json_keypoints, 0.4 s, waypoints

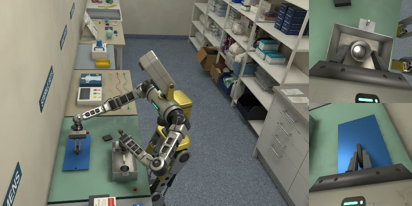R 595 -143 31, 23 73 -64, 95 -31 0, 14. L 325 -2 56, -16 -51 -85, -95 30 0, 70. Base. Camera 858 1314 1348, -41 -73 -54, -89 44 8
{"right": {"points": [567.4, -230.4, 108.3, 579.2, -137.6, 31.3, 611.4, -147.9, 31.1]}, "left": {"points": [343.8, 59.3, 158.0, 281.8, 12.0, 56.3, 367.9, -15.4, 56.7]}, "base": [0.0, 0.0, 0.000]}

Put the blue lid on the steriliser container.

{"right": {"points": [567.6, -231.4, 187.8, 586.1, -140.5, 111.0, 605.1, -146.7, 110.9]}, "left": {"points": [342.8, 59.2, 203.7, 280.8, 11.9, 101.9, 366.9, -15.6, 102.4]}, "base": [-0.1, 0.0, 0.000]}
